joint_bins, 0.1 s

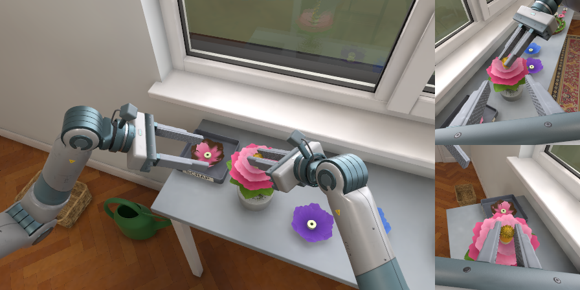R joints 4 48 7 122 -103 68 -22, 560 -298 206, 57 57 -59, 71 -70 1, 25. L joints 41 2 -43 119 -132 84 -1, 519 -160 272, 22 -81 -55, -96 -27 0, 70. Torso joints 713. Camera 87 -276 847, 62 10 -78, 9 -99 -6

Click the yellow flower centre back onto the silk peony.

127 128 128 127 128 127 127 0 128 128 128 128 128 128 128 140 128
